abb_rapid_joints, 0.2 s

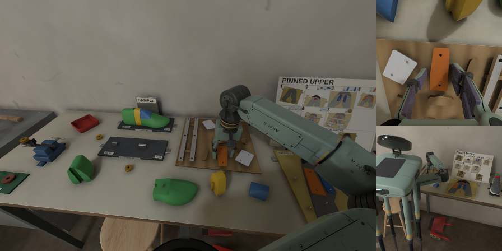R joints 81 100 -79 116 -76 95 -138, 623 -161 33, 0 0 -100, 11 99 0, 55. Torso joints 570. Base. Camera 242 -4 491, 77 -3 -63, -4 -100 0
MoveAbsJ [81.3,100.2,-79.3,115.9,-76.3,95.1,-137.8], vmax, fine, tool0;
g_MoveTo 54.8;
Set_torso [570.1];
Set_base [0.0,0.0,0.0];

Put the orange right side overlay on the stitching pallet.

MoveAbsJ [81.5,100.2,-79.3,116.1,-76.4,95.1,-137.8], vmax, fine, tool0;
Set_base [-0.3,-0.2,0.0];
